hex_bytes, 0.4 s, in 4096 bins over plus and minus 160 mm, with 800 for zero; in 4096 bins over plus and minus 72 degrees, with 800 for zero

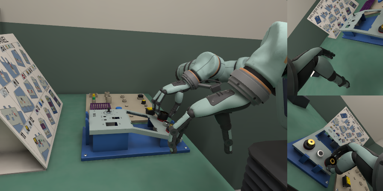R 80 238 610, -23 97 -6, -95 -24 -20, 28, tips 13 19 104, 21 59 105, 5 59 105. L 114 190 332, 0 100 0, 100 0 -2, 81, tips 13 10 103, 17 -88 105, 3 -88 105. Base. Camera 294, 2 29 96, 100 -7 0

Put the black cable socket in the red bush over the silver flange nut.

7FB7F28017F87FC33093B7F47E58018038248028008188018058007FF800800800000800800800800800800800800800800800800
